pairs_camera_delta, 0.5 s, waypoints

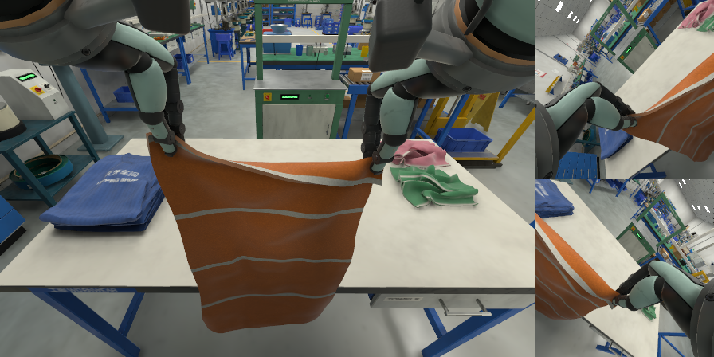R 116 -23 243, 1 78 63, 0 -63 78, 1, tips 12 28 105, 16 42 105, 7 42 107. L -98 -42 229, 0 72 69, 0 69 -72, 0, tips 13 -29 106, 18 -41 105, 3 -42 105. Base. Head 0 29. Camera 1331, 0 -78 -63

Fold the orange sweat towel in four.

R: position x=+0 y=+24 z=+18 rotation rx=-0.2 ry=+0.0 rz=+0.0 grip=-1 thumb thumb_x=+2 thumb_y=+24 thumb_z=-9 index index_x=+0 index_y=-12 index_z=-5 middle middle_x=-2 middle_y=-9 middle_z=-5 | L: position x=+0 y=+24 z=+19 rotation rx=-0.2 ry=+0.0 rz=+0.0 thumb thumb_x=+3 thumb_y=-25 thumb_z=-10 index index_x=-2 index_y=+14 index_z=-6 middle middle_x=+0 middle_y=+5 middle_z=-3 | base forward=+0 left=+0 turn_left=+0.0
